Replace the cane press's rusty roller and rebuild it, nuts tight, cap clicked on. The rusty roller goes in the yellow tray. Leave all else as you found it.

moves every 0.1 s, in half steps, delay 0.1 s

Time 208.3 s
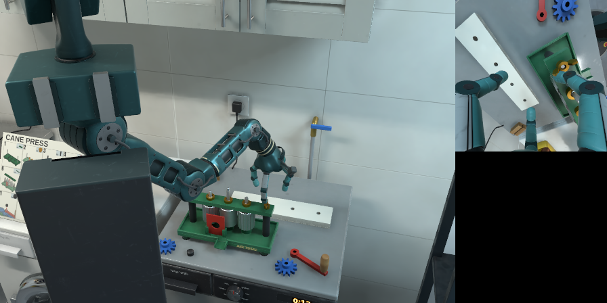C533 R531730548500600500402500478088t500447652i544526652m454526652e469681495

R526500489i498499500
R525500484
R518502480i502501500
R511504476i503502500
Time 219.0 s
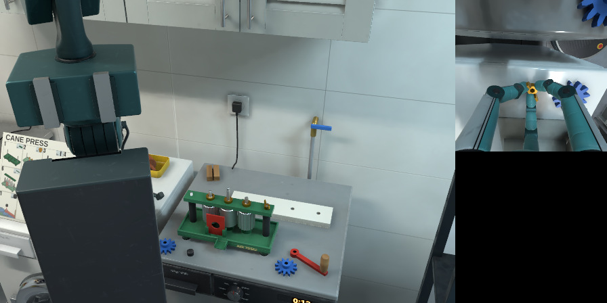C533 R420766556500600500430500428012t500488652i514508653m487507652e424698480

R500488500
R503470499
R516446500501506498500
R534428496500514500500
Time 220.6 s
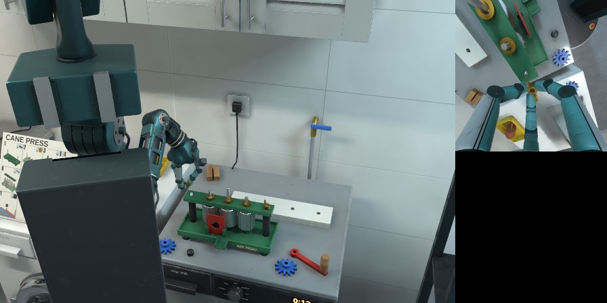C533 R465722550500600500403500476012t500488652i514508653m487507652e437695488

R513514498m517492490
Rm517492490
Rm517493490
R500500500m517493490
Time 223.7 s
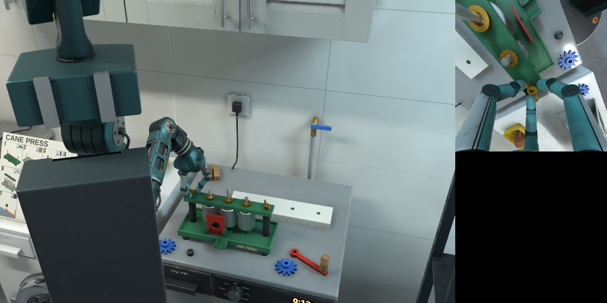C533 R468730550500600500401500484027t500479652i520511653m481511652e439696487

R507496520500496500500t500484500i516509500m484509500
R507498520500496500500t500485500i516509500m483510500
R506498519500496500500t500485500i514508500m486508500
R506496519500496500500
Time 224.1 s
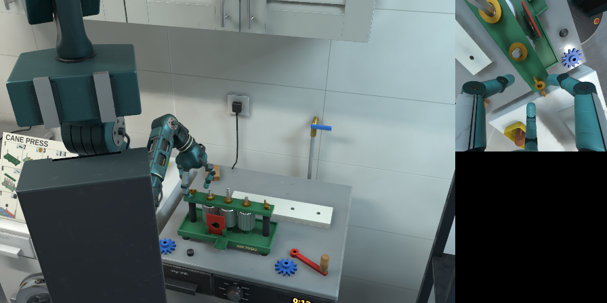C533 R470730555500600500402500481075t500454652i539523652m460523652e440694491

R503496520501496498500
R495498518
R488498518500498500500
R485500519
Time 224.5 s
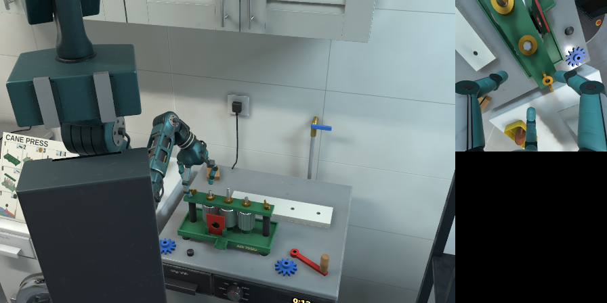C533 R470729559500600500402500479090t500446652i546527652m454526652e440692494

R486500517
R489500519
R496500520
R503500520
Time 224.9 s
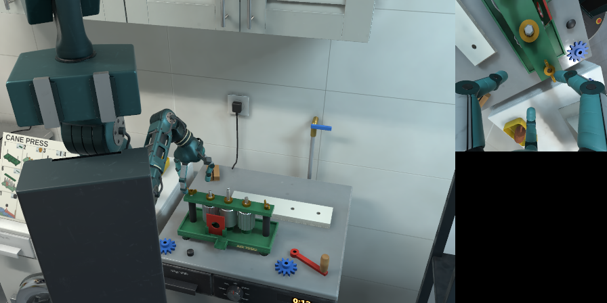C533 R467729562500600499402500478092t500446652i548528652m454527652e439690497

R510498519i497498500
R516500516
R520500513i495497500
R521500507i494497500
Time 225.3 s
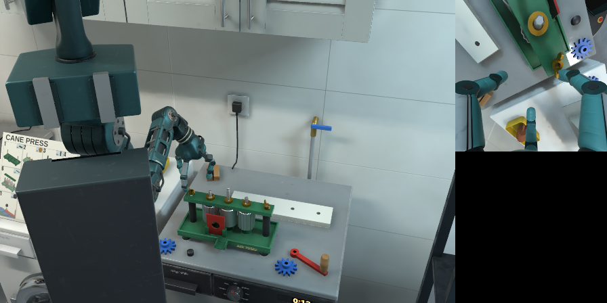C533 R469729565500600500402500478093t500446652i550529652m454527652e440689499

R527500501i494496500
R532500492i494496500
R530502487
R523502483
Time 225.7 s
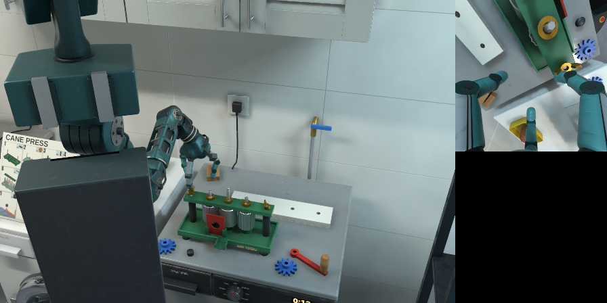C533 R473729566500600500402500479089t500446652i545526652m454527652e442688500

R519502478
R511502476i502501500
R504502475i504502500
R497504476i505503500
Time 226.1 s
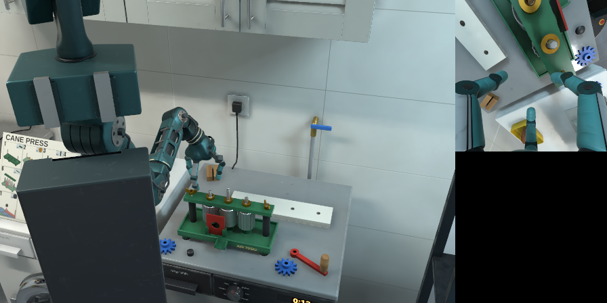C533 R476729563500600500402500479086t500446652i540523652m454527652e443690497

R492504477i506504500
R485502481i508504500
R479502484i508505500
R473502490i509505500
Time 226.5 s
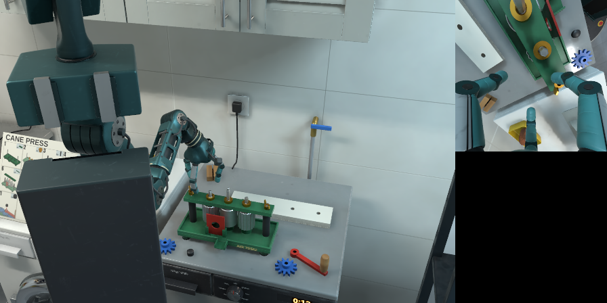C533 R475729560500600500402500478087t500446652i541524652m454527652e442691495

R472502496
R473502504i505503500
R475502509
R478502515
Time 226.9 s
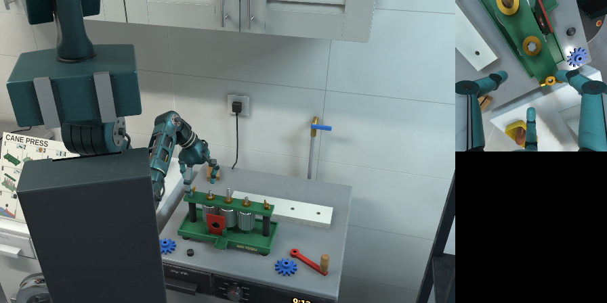C533 R471729559500600500402500478093t500446652i549528652m454527652e440692494

R483500518i499499500
R489500521i497498500
R496500520i496498501
R505500521i495497501
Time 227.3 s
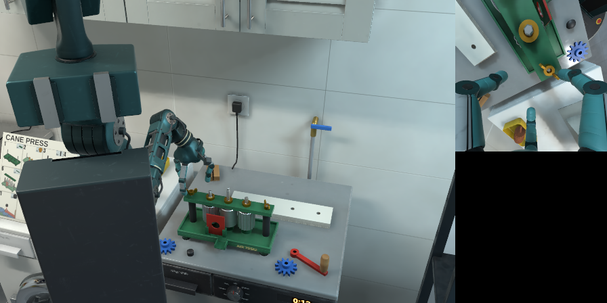C533 R467729562500600500402500478095t500446652i552530652m454527652e439690497

R510500519i494496501
R516500516i493496500
R521500511i492496500
R524500506i492495500
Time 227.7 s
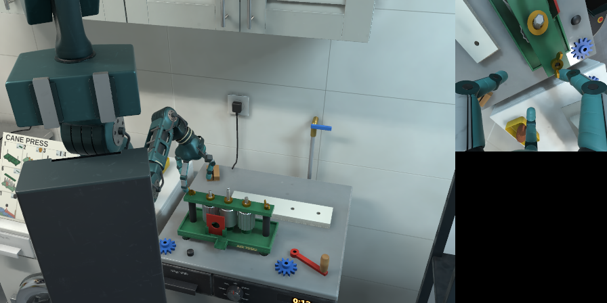C533 R469729566500600500402500478093t500446652i550529653m454527652e440688500

R527500501
R531500494i493496500
R529500489i496498500
R523500483
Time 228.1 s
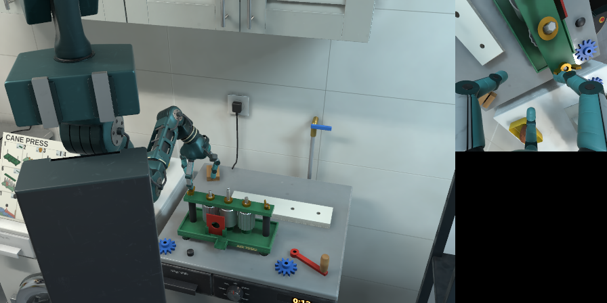C533 R472729566500600500402500479089t500446652i544526653m454527652e442688500

R519502478i501500500
R511504476i503502500
R504504475i505503500
R497504476i506503500
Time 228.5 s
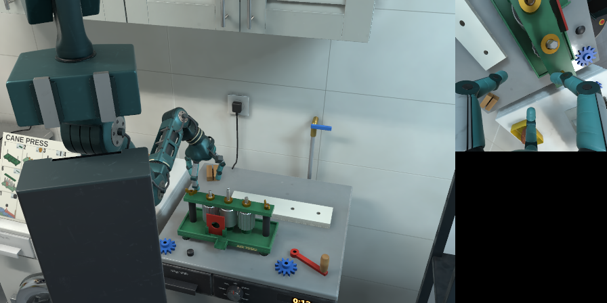C533 R476729563500600500402500479086t500446652i540523652m454527652e443689498

R492502477i507504500
R485502481i508504500
R479504484i508505500
R475502491i508505500
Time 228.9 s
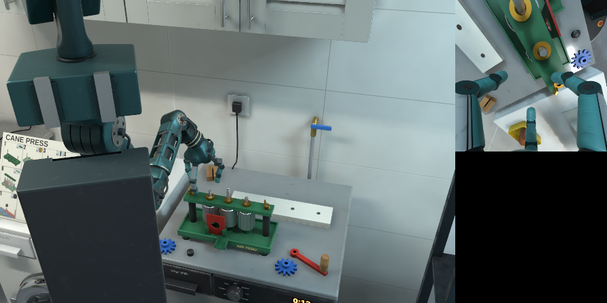C533 R475729559500600500402500478087t500446652i542524652m454527652e442691494

R473500499i507504499
R474500506i505503499
R475500512i503502500
R480500516i501500500
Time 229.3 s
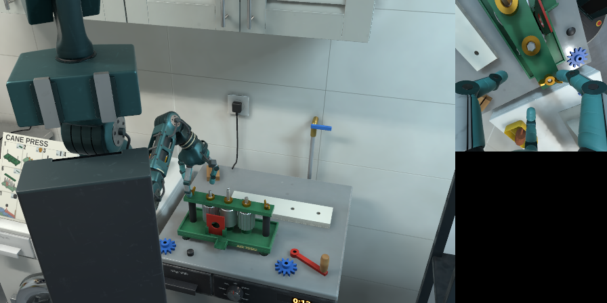C533 R470730558500600500402500478093t500446652i550529652m454527652e440692493

R485500519i498499500
R491500520i497498500
R497498521i495497501
R503500520i494497501
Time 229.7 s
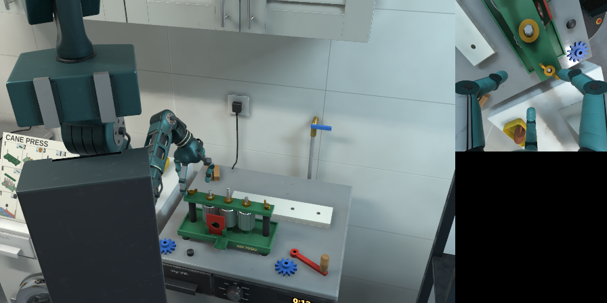C533 R467730562500600500402500478095t500446652i552530652m454527652e439691496

R508500518i493496501
R515500515
R518500512i493496500
R516500509i493496500
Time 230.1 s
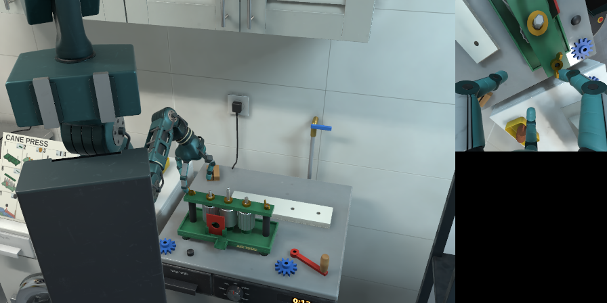C533 R469730565500600500402500478093t500446652i549529653m454527652e440689499

Ri492496500
hold
hold
hold
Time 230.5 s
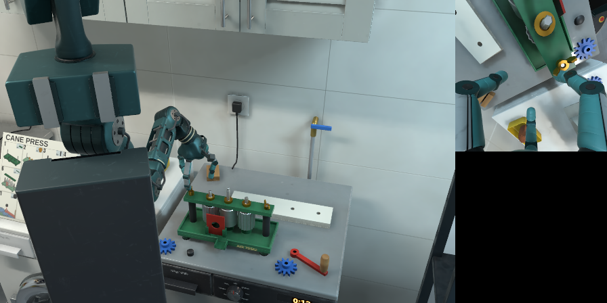C533 R470730566500600500402500478089t500446652i545526653m454527652e441688500

R510500499
R519500499
R525502496i498499499
R526502489
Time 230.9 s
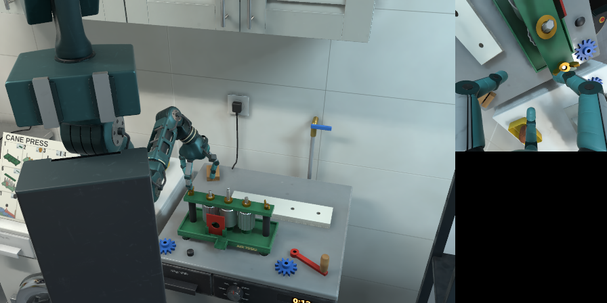C533 R472730566500600500402500479089t500446652i544525653m454527652e441688500

R525502484
R518502480i502501500
R512502477i503502500
R504502475i505503500
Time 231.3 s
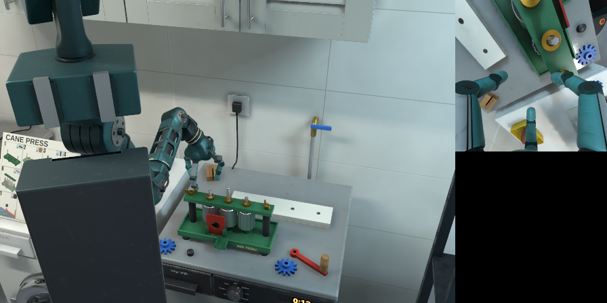C533 R476730564500600500402500479086t500446652i541524652m454527652e443689498

R497502476i506503500
R491502479i507504501
R485502482i508504501
R480502487i508505501
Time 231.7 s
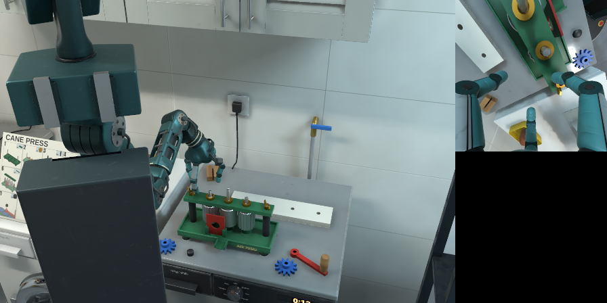C533 R476729560500600500402500478087t500446652i542524652m454527652e443691495

R475502491
R474502497i506503500
R473500504
R475500512
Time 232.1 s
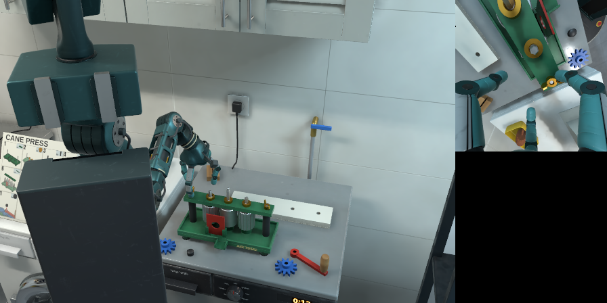C533 R472730558500600500402500478092t500446652i548528653m454527652e441692493

R480500516i501500500
R485500519i498499500
R491500520i497498500
R496500523i496497500
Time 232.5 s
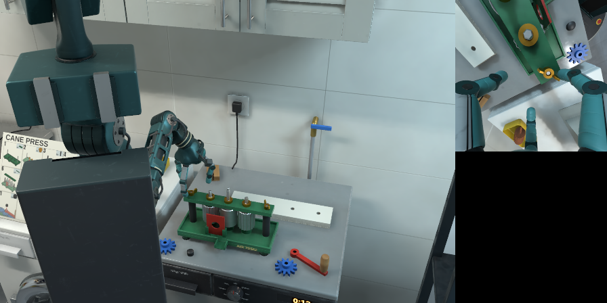C533 R468730561500600500402500478095t500446652i552530653m454527652e439691495

R502500522i495497500
R508500518i494496499
R515498515i493496499
R520500513i492495499
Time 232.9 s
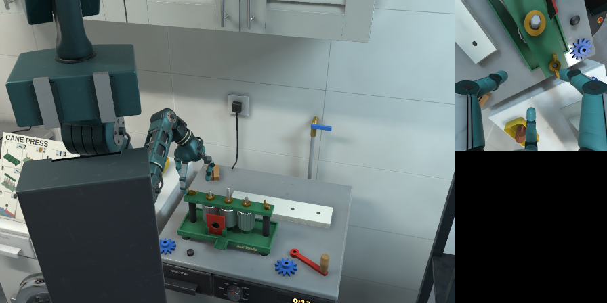C533 R468730565500600500402500478094t500446652i551529652m454527652e440689498

R526500507i492496500
R527498501
R531500494i494496500
R526500489i496498500
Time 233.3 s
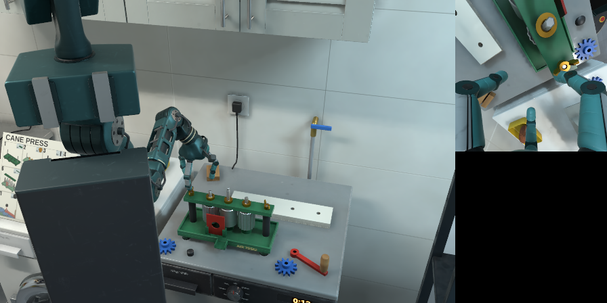C533 R471730566500600500402500479089t500446652i545526652m454527652e441688500

R523500483
R518502480i501500501
R512502477i503502501
R506502476i505503501
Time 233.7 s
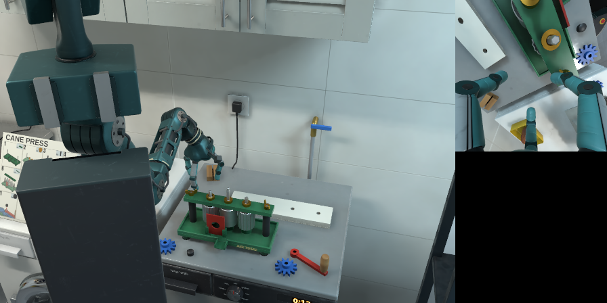C533 R476730564500600500402500479086t500446652i540523652m454527652e443689498

R498504474i506503501
R493504476i507504500
R486504479i508505500
R479504484i508505500
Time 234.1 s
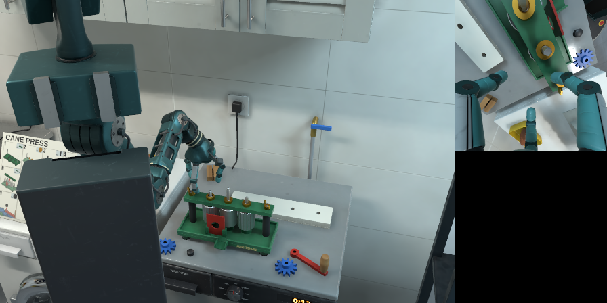C533 R476730560500600500402500478087t500446652i541524653m454527652e442691494

R473502490i508505500
R472502496i507504500
R473502504
R475500509
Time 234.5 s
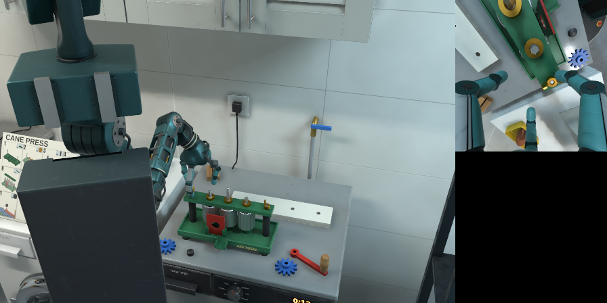C533 R472730558500600500402500478092t500446652i548528653m454527652e441692493

R478500515i501500500
R485500519i498499500
R493500521i497498500
R499500522i495497500
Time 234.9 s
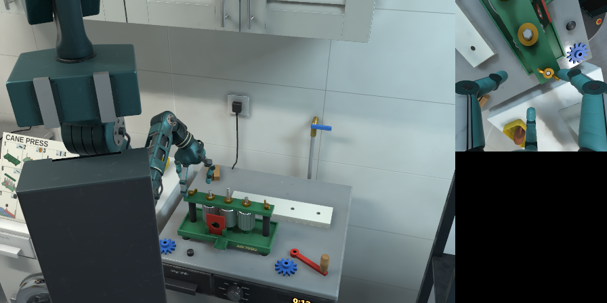C533 R468730561500600500402500478095t500446652i552530653m454527652e439691495

R505500523i494497500
R511500522i493496500
R514498521i493496500
R515500518i492495499
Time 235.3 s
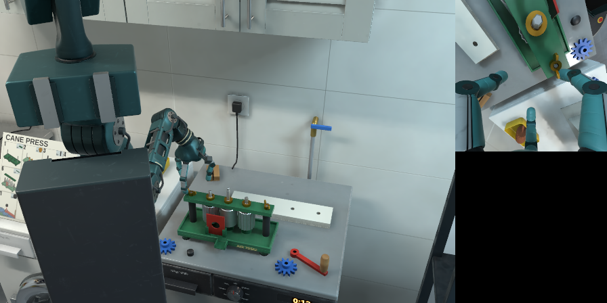C533 R468730565500600499402500478094t500446652i551530652m454527652e440689499

R513500514i490494499
R510498510i488493500
R510498508i486492500
Ri484491500
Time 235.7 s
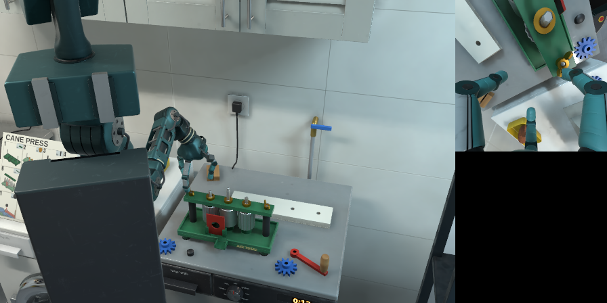C533 R469730567500600499402500479096t500446652i554531652m454527652e441688501

Ri483490499
Ri482489499
Ri481489499
Ri480488499
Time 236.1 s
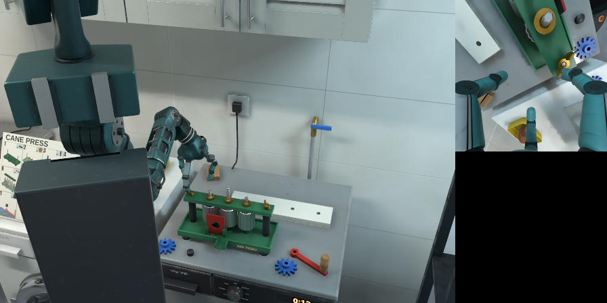C533 R470730567500600499402500479095t500446652i553530652m454527652e441688501

R507498504i479488498
Ri479488498
R510500508i480488498
R511500508
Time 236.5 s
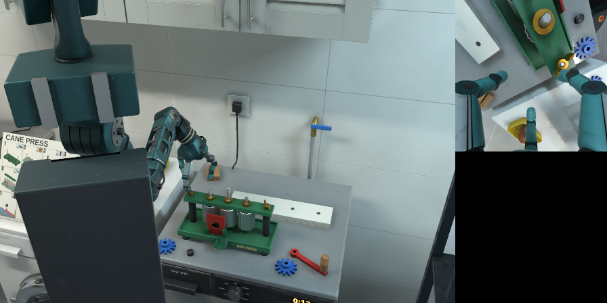C533 R469730566500600499402500479092t500446652i548528652m454527652e441688500

hold
hold
Ri491495499
Ri509505501
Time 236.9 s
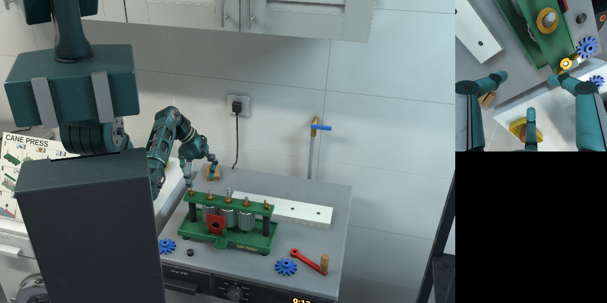C533 R471730568500600500402500479080t500446652i532519651m454527652e441687501

R499498497i514508502
R507498490i514508501
R520500484i512507500
R528504479i512507500
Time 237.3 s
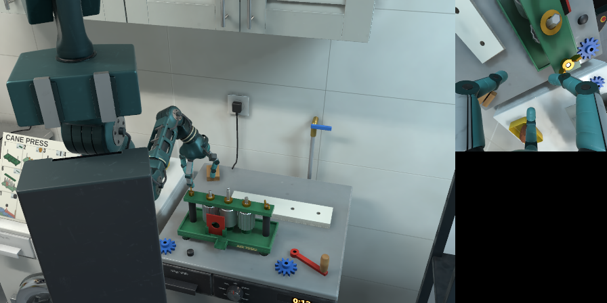C533 R472730568500600501402500478083t500446652i537521652m454527652e442688501

R528506479i514508500
R518504487i511506500
R510498494i503501500
Ri498499500
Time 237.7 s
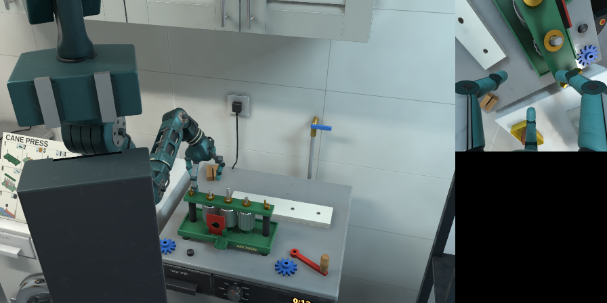C533 R476730565500600500402500478093t500446652i549528652m454527652e443688499

hold
Ri497498500
R500500500
R499500497
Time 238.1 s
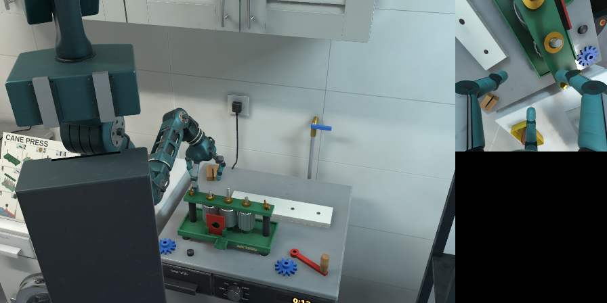C533 R476730565500600500402500478091t500446652i547527652m454527652e443689499

R499500486
R498500474
R499500472
R501500478
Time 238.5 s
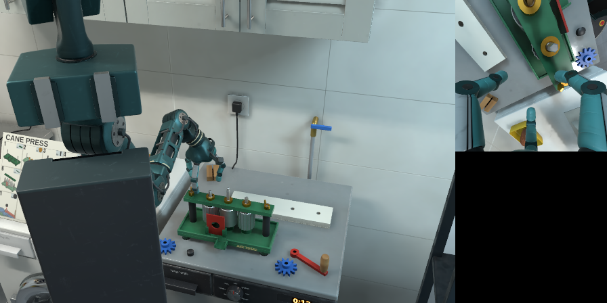C533 R476730561500600500402500478091t500446652i547527652m454527652e443691495

R500500487
R502500492
R501500498
hold
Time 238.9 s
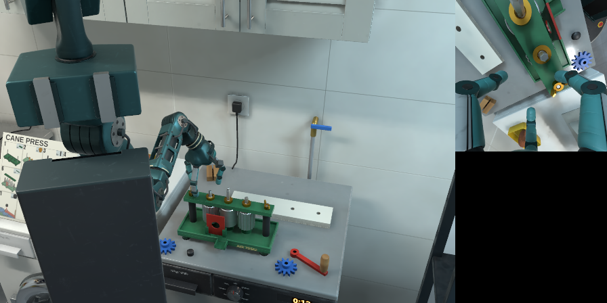C533 R476730559500600500402500478091t500446652i547527652m454527652e443692494

hold
hold
R489500496
R478500495
R474500493
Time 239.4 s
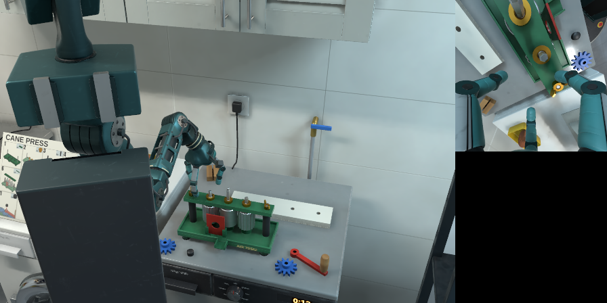C533 R476730559500600500402500478091t500446652i547527652m454527652e442692494

R476500494
R477500497
R478500499i504502501
Ri506503501
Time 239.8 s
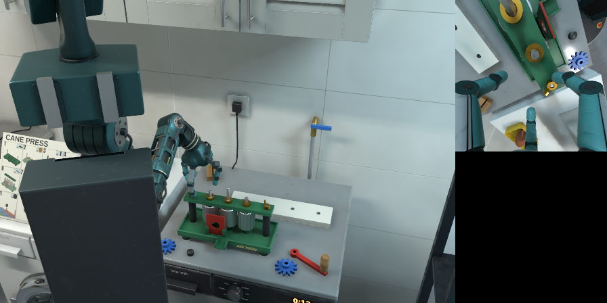C533 R473730557501600500403501477087t500446652i542524652m454527652e441693492

Ri507504501
R484502500
R484502500i508505500
R486502501t500503500i499500500m503498500
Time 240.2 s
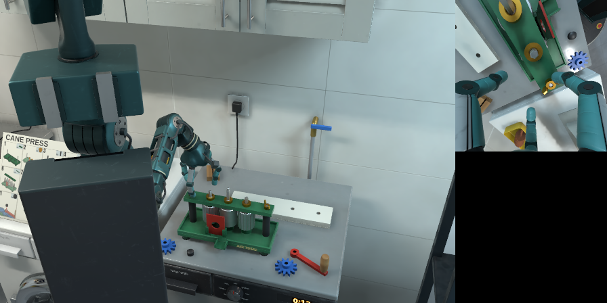C533 R473730557501600500403501476087t500446652i542524653m454527652e441693492

R494502506t500509500i496498500m507496500
R506500510t500512500m511494500
R512492511t500511500i496497500m510494500
R514484508t500505500m504498500
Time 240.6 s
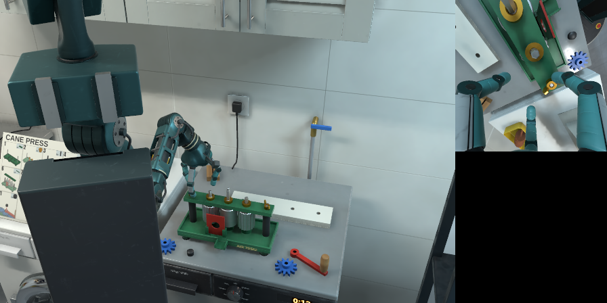C533 R473730558500600499403500477078t500454652i542524653m460523652e441692493

R513472500t500501500i498499499m501499500
R506460497t500508498i488493497m511494497
R486456497t500502500i498499500m502499500
R463464500t500504499i495497499m505497499
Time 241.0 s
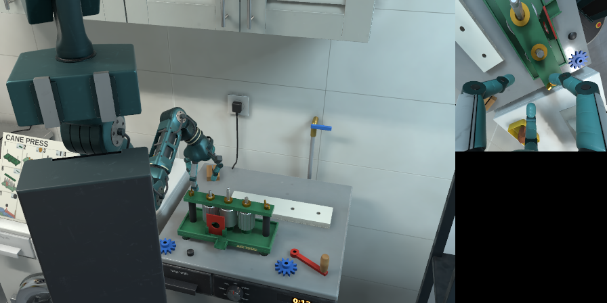C533 R476725558500600500402500478064t500460652i536521652m466520652e443691495

R436492508t500497501i502501501m496502501
R415522513t500498501m497502501
R402542504
R401550489
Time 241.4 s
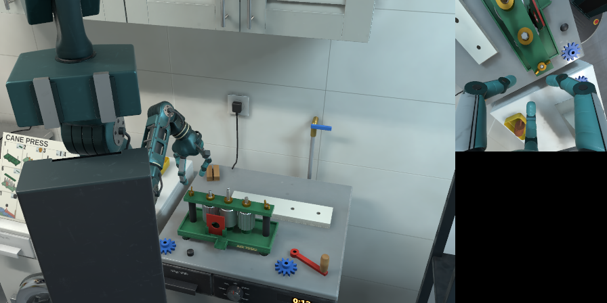C533 R464722560500600500402500478060t500462652i533519652m468519652e438691496

R404552475
R407552465
R410550460
R409552457
